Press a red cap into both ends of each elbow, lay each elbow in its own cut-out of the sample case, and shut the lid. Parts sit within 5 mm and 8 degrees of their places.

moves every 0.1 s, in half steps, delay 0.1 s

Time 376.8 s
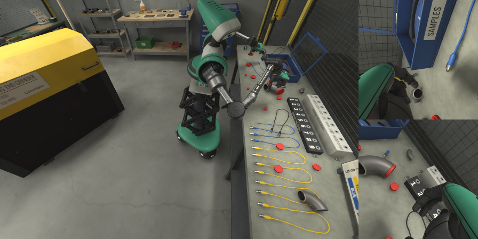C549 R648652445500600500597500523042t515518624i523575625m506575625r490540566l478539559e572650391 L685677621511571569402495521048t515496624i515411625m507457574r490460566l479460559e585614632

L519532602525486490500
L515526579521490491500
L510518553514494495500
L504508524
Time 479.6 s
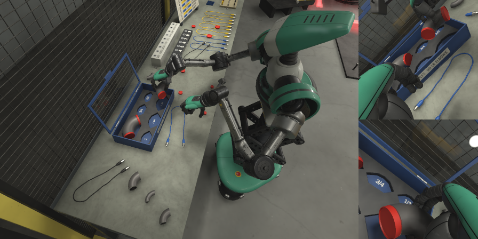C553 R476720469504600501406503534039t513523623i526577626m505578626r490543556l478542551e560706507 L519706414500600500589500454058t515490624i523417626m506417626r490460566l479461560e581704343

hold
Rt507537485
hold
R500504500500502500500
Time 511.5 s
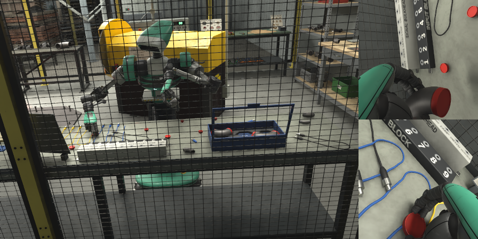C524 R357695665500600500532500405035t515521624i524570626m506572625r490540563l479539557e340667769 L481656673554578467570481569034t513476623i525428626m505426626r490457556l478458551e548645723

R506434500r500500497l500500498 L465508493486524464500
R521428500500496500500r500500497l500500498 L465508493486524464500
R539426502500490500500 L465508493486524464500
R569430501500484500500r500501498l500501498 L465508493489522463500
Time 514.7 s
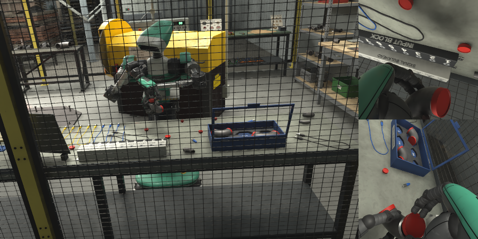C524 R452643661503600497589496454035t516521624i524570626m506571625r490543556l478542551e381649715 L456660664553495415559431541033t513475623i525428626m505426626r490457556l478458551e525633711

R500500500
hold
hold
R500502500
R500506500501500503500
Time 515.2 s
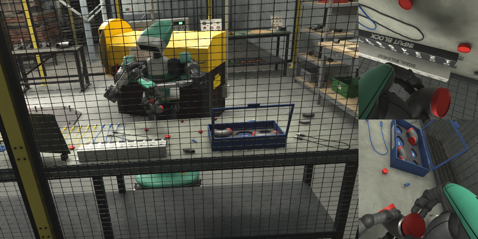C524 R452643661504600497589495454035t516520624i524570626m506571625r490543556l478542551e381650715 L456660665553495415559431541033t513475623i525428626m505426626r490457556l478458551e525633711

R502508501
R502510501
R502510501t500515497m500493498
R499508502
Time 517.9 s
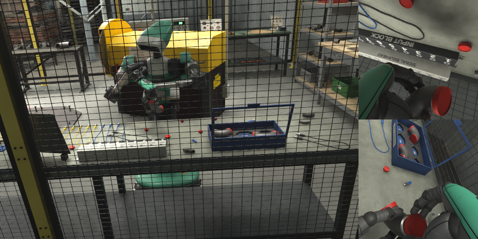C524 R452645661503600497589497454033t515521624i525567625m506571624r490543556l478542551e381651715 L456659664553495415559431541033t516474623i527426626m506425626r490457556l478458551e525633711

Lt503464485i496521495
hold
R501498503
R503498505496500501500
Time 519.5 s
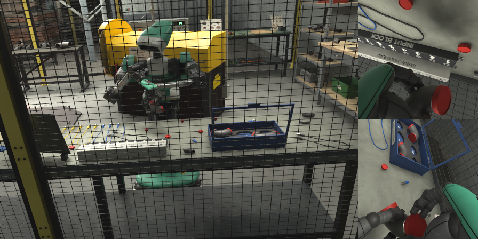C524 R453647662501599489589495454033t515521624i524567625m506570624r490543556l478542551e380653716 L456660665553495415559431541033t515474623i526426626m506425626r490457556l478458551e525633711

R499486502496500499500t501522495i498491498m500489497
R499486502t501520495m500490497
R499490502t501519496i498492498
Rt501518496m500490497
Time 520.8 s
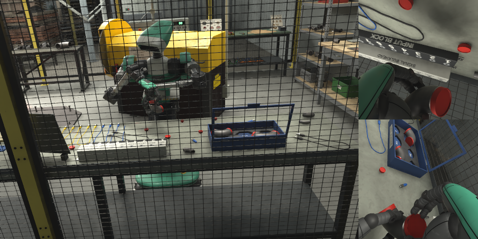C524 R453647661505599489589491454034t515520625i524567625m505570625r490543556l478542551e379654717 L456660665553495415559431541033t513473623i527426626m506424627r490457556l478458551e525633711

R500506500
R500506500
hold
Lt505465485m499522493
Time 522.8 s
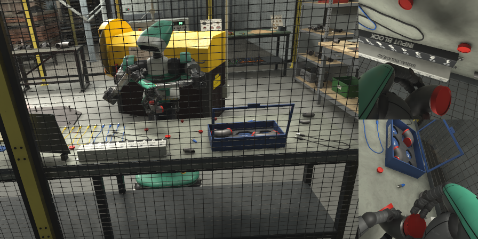C524 R452647661506599487588489455034t516520625i524567625m506570625r490543556l478542551e378654717 L456660665553495415559431541033t515473623i527425626m506424627r490457556l478458551e525633711

R499508502
R499504502
hold
hold
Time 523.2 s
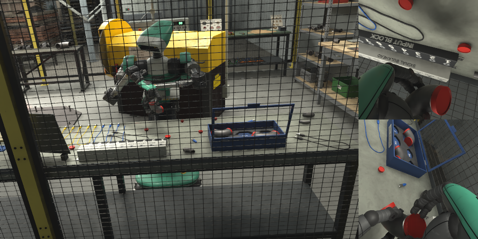C524 R452648661506599487588489455034t516520625i524567625m506570625r490543556l478542551e378655718 L456660665553495415559430541033t515473623i527425626m506424627r490457556l478458551e525633711

Rt500508499i499497500m500495499
Rt499500500i500499500m500499500
Rt500499500i500501500m500501500
Rt500499500i500502500m500502500
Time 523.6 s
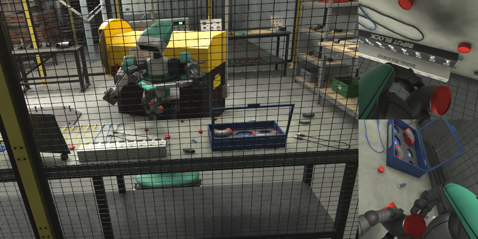C524 R452648661506599487588489455037t516518625i525568626m506571625r490543556l478542551e378655718 L456660665553495415559430541033t515473623i527425626m506424627r490457556l478458551e525633711

Rt500498500i500503500m500502500
Rt500497500i500503500m500502500
Rt500494500i500510500m500507500r500498503l500498502
Rt499497500i499509500m500506500r500497504l500499503
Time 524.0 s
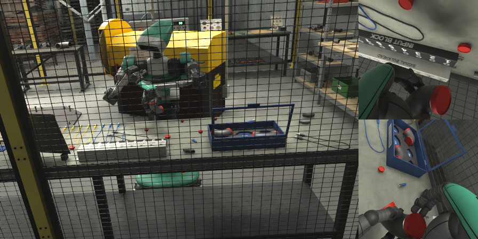C524 R452648661506599487588489455044t516515625i525573626m506575625r490542557l478542552e378655718 L456660665553495415559431541033t515473623i527425626m506424627r490457556l478458551e525633711

Rr500498506l501498505
Rl500499504
Rl500500503
Rr500500502l500500502
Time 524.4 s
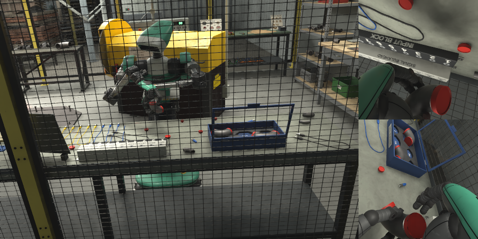C524 R452648661506599487588489455051t515513625i524580626m506579625r490540563l478540557e378655718 L456660665553495415559431541033t515473623i527425626m506424627r490457556l478458551e525633711

R500496500t500501500r500500502
R500488500r500500502l500500501
R505480497r500500502l500500501
R515474492
R525482489
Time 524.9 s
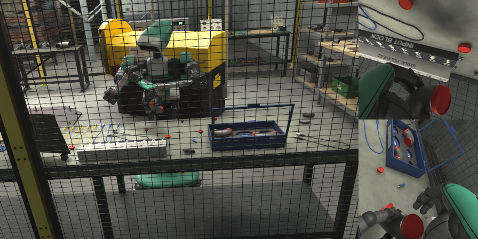C524 R453646660506599487588489455050t515514625i524580626m506579625r490540565l478540559e380653716 L456660665553495415559431541033t515473623i527425626m506424627r490457556l478458551e525633711

R530498487l501499501
R523512488 Lt504464484m500521493
R512522495
R503530499
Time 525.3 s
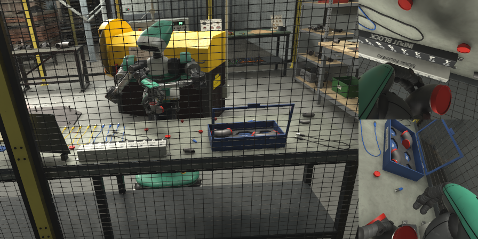C524 R458645657506599487589489455053t515511625i524580626m506579625r490540566l479539560e383652715 L456660664553495415559430541033t516472623i527424626m506424627r490457556l478458551e525633711

R500536500
R503536499t501507499 Lt503468485i494525494m498525491
R504532499 Lt503473488i493528493m498529489
R503526499t503512500 L495484503497502503500
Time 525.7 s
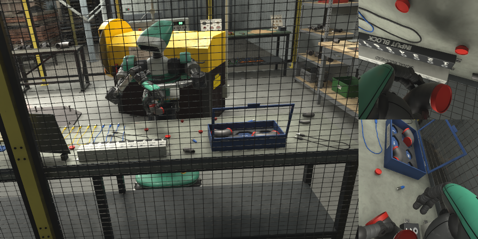C524 R458649657505599487589490455059t513506624i524580626m506579625r490540566l479539560e383653716 L457661664553495415558429540033t515468622i529421626m508419628r490457556l478458551e525634711

R502522501t504515500
R502516501t504517500
R502506501t504519500
R500492500t504520500
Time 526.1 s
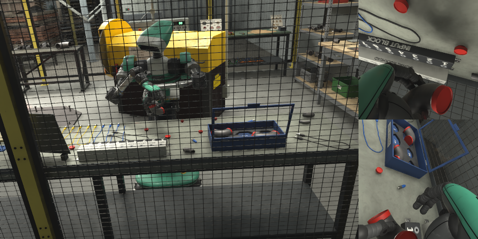C524 R458649657504599488589491455059t513506624i524580626m506579625r490540566l479539560e383653715 L457662664553495415558429540033t515468622i529421627m508420628r490457556l478458551e525634711

R500476500t504520499
R499470502t504518499
R499472502t502511499 Lt502468487i494524494m499524492
R499478502t499496500 Li495521495m499520493
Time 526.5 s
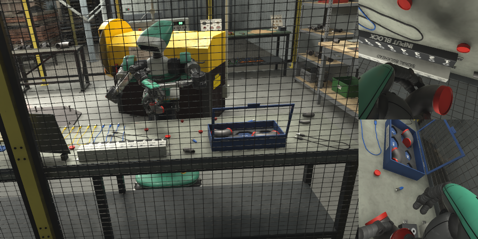C524 R458645657505599488589490455040t517524624i524580626m506579625r490540566l479539560e384651714 L456660665553495415559430541033t516474623i527425626m506425626r490457556l478458551e525633711

Rt498489501
Rt497489501 Lt503464485m500520493
Rt498493500
hold
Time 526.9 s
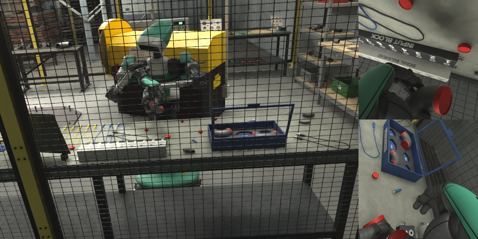C524 R458642657506599487588489455047t516518624i524580626m506579625r490540566l479539560e384650714 L456660665553495415559431541033t516474623i525425626m505426626r490457556l478458551e525633711

R497494501t500497500m500501500 L509498499501498504500t502465485
R494488504500502500500 L527498494501492511500
R482484511502508501500 L554500488501484521500
R462488519504516501500 L583500483503476535500e564508523
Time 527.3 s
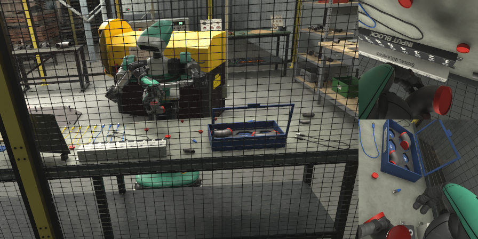C524 R457641658506599487588489454051t515514624i524580626m506580625r490540566l479539560e383650714 L458660664555497416561433542033t516474623i525425626m505425626r490457556l478458551e528634712

R441500527506524500500 L604500477505470542500t501465485e582508533
R429516531508528501500 L611500475504466546500e586510541
R422524533508532501500 L611500475504466546500
R419526535508534501500 L613498476504466546500
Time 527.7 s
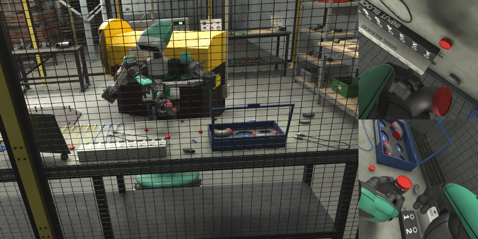C524 R446641663504599490580491440052t515513624i524580626m506580625r490540566l479539560e375652718 L479661660569518430568450554033t514473623i525425626m505425626r490457556l478458551e544636718

R419528535508534502500 L616498475504466546500
R419528535510532503500 L616498475502466545500
R419528535510532501500 L616498475503466543500e562494560
R422528533510532501500 L617500475505466544500e553486557
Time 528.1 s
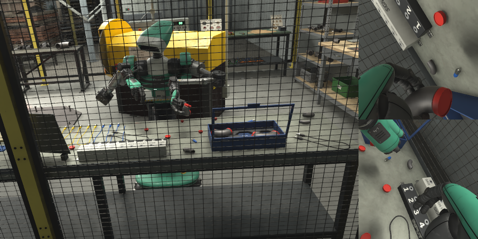C524 R429647670502600494563495422052t515513624i524580626m506580625r490540566l479539560e362658727 L504662655574545449566471569033t514474623i525425626m505425627r490457556l478458551e560637730

R432524528508528502500 L617500477504466546500e548486558
R451516522506520502500 L617500475504466546500
R470508513504512501500 L619498476504466546500
L619500476502466545500t502465485i497520495
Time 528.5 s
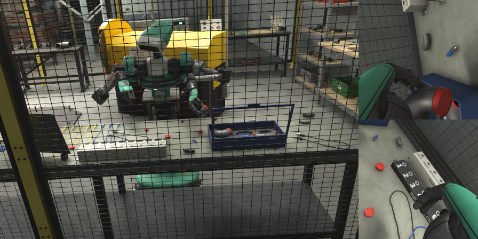C524 R414652677501600499545499411052t515513624i524580626m506580625r490540566l479539560e352660737 L532664649562573472551489586033t513474623i525426626m505425627r490457556l478458551e572635745

R497502501 L619500476502466545500
L619500476504466546500
L621500478504466546500
L621502478502468545500e503492503
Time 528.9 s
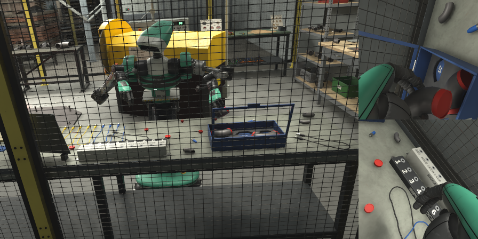C524 R414653677500600500544500410052t515513624i524580626m506580625r490540566l479539560e352660738 L557665644539591489529499596033t511473623i526426626m505425627r490457556l478458551e575634750

L621502478502468545500e497494491
L619500478503468543500e487498475
L599502482503472537500e481498467
L571502488502478526500
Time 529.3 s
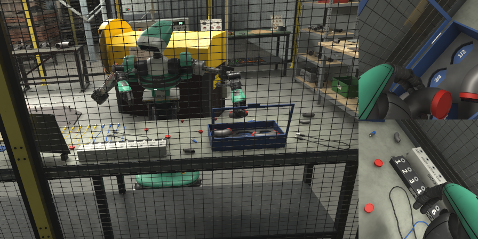C524 R414653677500600500544500410052t515513624i524580626m506580625r490540566l479539560e352660738 L581666639508600498505502600033t510473623i526426626m505424627r490457556l478458551e573633746

L540500494501488515500
L515500499
Lt507465485
L499496502499498497500
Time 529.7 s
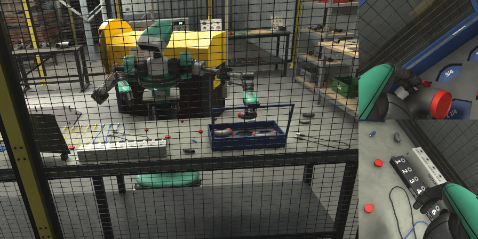C524 R414653677500600500544500410052t515513624i524580626m506580625r490540566l479539560e352660738 L588667638498600499497501600033t510473623i526426626m505424627r490457556l478458551e571632742

L499496502
hold
hold
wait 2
L496496501
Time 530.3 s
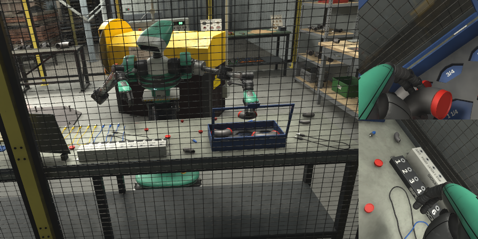C524 R414653677500600500544500410052t515513624i524580626m506580625r490540566l479539560e352660738 L588667638499600499496501600033t511473623i526426626m505424627r490457556l478458551e571632743

Lt508465485
hold
hold
L496510501500496500500
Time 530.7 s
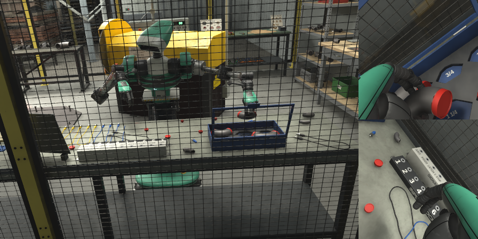C524 R414653677500600500544500410052t515513624i524580626m506580625r490540566l479539560e352660738 L588667637499600499496501600033t513474623i526426626m505425627r490457556l478458551e571632743

L494526500502490501500
L491546501502486501500
L489560501500486500500
L493568502500490500500t506464484m500520493
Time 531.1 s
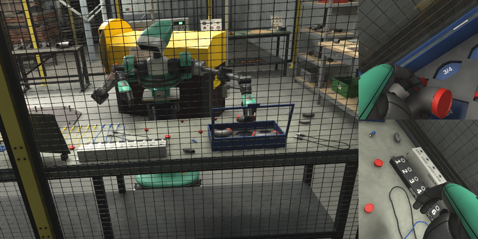C524 R414653677500600500544500410052t515513624i524580626m506580625r490540566l479539560e352660738 L586675638499600500489500599033t513474623i526426626m505425627r490457556l478458551e571634744

L497562501
L499546502
L497530501
L497512501
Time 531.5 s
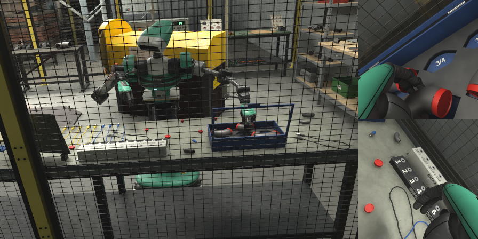C524 R414653677500600500544500410052t515513624i524580626m506580625r490540566l479539560e352660738 L586687638498600500486500599033t513473623i526426626m505425627r490457556l478458551e571639745

L499502502
hold
hold
L500502500
L500510500500502500500
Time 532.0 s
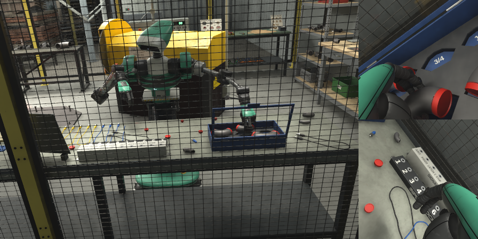C524 R414653677500600500544500410052t515513624i524580626m506580625r490540566l479539560e352660738 L586688638498600500486500599033t513473623i526426626m505425627r490457556l478458551e571639745

L500520500501504498500
L501522498501504498500
L500518500
L499510502
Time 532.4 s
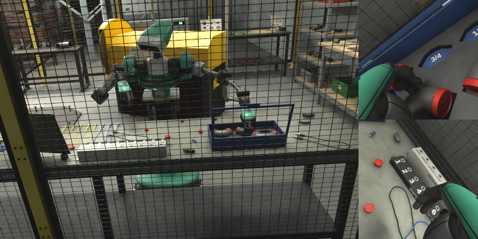C524 R414653677500600500544500410052t515513624i524580626m506580625r490540566l479539560e352660738 L586692637499600500488500599033t513473623i526426626m505425627r490457556l478458551e570641744

L499504502
hold
hold
hold
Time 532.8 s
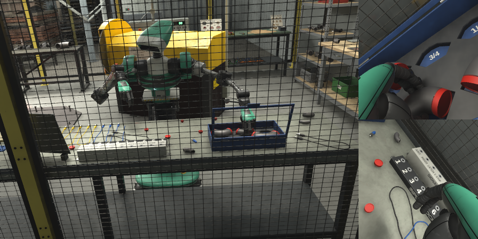C524 R413653677500600500544500410052t515513624i524580626m506580625r490540566l479539560e352660738 L586694638499600500488500599033t513474623i526426626m505425627r490457556l478458551e570641744

R488502492500506500500t500501500i500499499m500499500 L500500500t503481494i498510498m501510498
R472506482500512500500t500505500i500497500m500498500l500500499 Lt500499500i500500501m500500501
R450510467500520500500t500503500l500501500 Lt500501500i500499500m500499500
R435514456500526500500t500503500i500499500l500501500 L500498500t500501500i500498500m500498500
R426518451500530500500t500508499i500496499m500496499r500500499l500500499 Lt500500499i500498499m500497499
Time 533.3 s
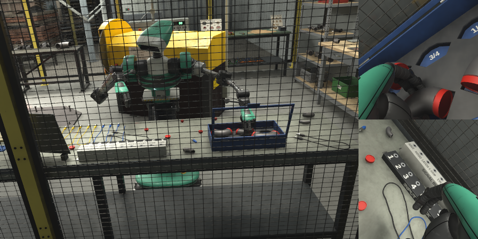C524 R408654674500600500536500407047t515516624i524578626m506579625r490540566l479539559e350660740 L586694638499600500488500599037t513477624i526425627m505425627r490457556l478458551e570641745

R424518450500530500500t500501500i500498500m500499500r500500501l500499500 L501496498t500501500i500497500m500496500
R422518449499530502500t500505500i500496500m500497500r500500499l500500499 L500490500t501507500i499496499m500493499r500500503l501502502
R422518449499530502500t500497500i500501500m500500501r500500501l500500501 L500482500t502508501i498498500m501497500r500501504l500501503
R424518450500530500500t500498500 L500466500m501501500r500503505l501502506
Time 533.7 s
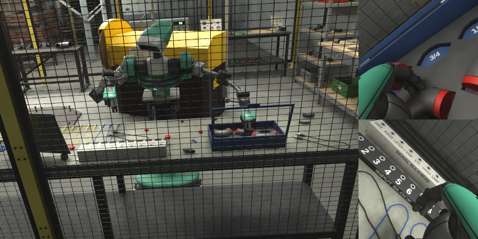C524 R391658663500600500515500401041t515520624i524575625m506576625r490540566l479539559e347659743 L586693638499600500488500599044t513480624i526422626m505420626r490457557l478458551e570641744

R424516450500530500500 L499448502t501502501i499501500m501503500r500502505l500501504
R424516450499532502500 L494428504m501503499r500500504e511472506
R423518452499532502500 L485416508500504500500t501499500r500499503l500500502
R424518450497530501500 L458418518500508500500r500500502
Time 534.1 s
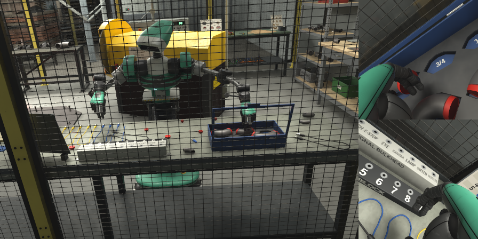C524 R375662652500600501492501400043t515518624i524576625m506576626r490540566l478539560e346658742 L586682638499600500488500599049t514485625i524422626m506421626r490460563l478460557e572637745

R424516448497530501500 L433430531500512500500r500500502
R424516450499530502500 L410450542502516501500l501500501
R424516450499530502500 L394466548502518501500r500500501
R424516448497530501500 L385476551502520501500
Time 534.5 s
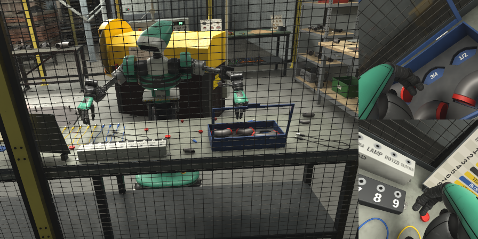C524 R356666641501600501467501405043t515518624i524576625m506576626r490540566l478539560e349655737 L570667645500600500498500600048t515485624i524422626m506422625r490459565l479460559e577633753

R424518448497530501500 L384478553501522503500l500501501
R426518449499530502500 L384478553501522503500
R429514452499530502500 L382476552501520503500e506490515
R447510464497522503500 L382478552502520501500e501490503
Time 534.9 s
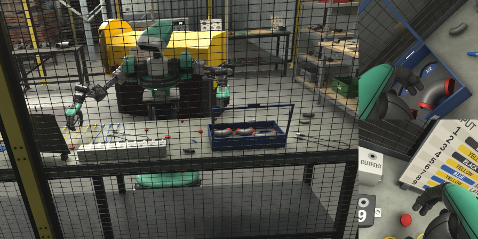C524 R341670631501600501450501414043t515518624i524576625m506576626r490540566l478539560e352652731 L548662655500600499511501599048t515485624i524422626m506422625r490459566l479461559e579632758

R464506476497514503500 L384478553502522501500
R483504488499508502500 L381478554502522501500
L382476552500522500500
R501498498 L385476551499520502500
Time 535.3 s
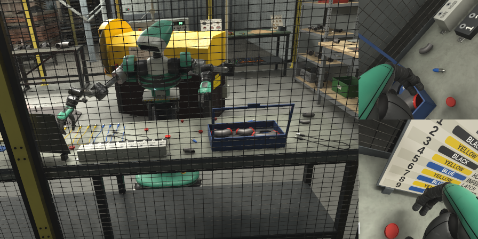C524 R332672626500600501439501420043t515518624i524576625m506576626r490540566l478539560e356647726 L524658667500600500526500597048t515485624i524422626m506422625r490459566l478461560e578630757

L392478549501520503500
L414484539502516501500
L443488526502510501500e488498473
L473494512
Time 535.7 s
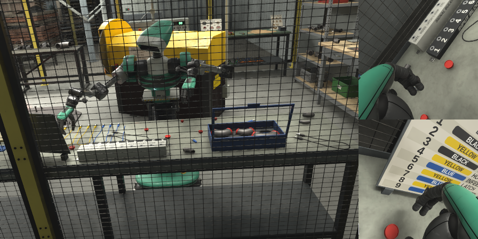C524 R332671626500600501439500421043t515518624i524576625m506576626r490540566l478539560e356647726 L502653677500600500539500592048t515485624i524422626m506422625r490459566l478461560e575632750

hold
hold
hold
L500500500
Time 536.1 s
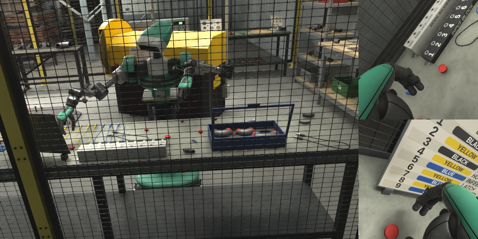C524 R332671626500600500439500421043t515518624i524576625m506576626r490540566l478539560e356648726 L498653679500600500541500591048t515485624i524422626m506422625r490459566l478461560e574631748

hold
hold
L500500500
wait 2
R500514500
R502534501
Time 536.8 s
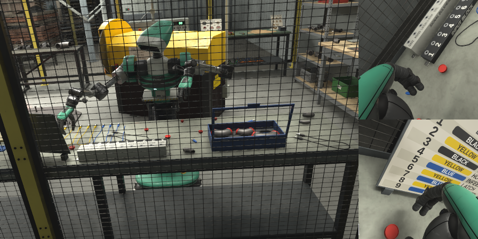C524 R332672626500600500439500421043t515518624i524576625m506576626r490540566l478539560e356648726 L498653679500600500541500591048t515485624i524422626m506422625r490459566l478461560e574631748

R503560499 L500500500
R503576499
R502576501
R501564503
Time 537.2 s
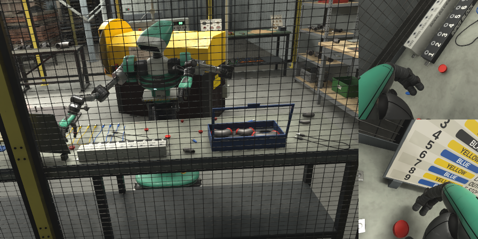C524 R333685625500600501439501421043t515518624i524576625m506576626r490540566l478539560e357652728 L498653678500600500541500591048t515485624i524422626m506422625r490459566l478461560e574631748

R502552501
R502544501
R500532500
R499522502
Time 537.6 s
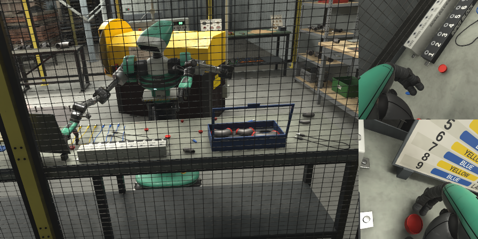C524 R333696625500600501439500421043t515518624i524576625m506576626r490540566l478539560e358656729 L498653679500600500541500591048t515485624i524422626m506422625r490459566l478461560e574631748

hold
hold
R500496500
R500490500
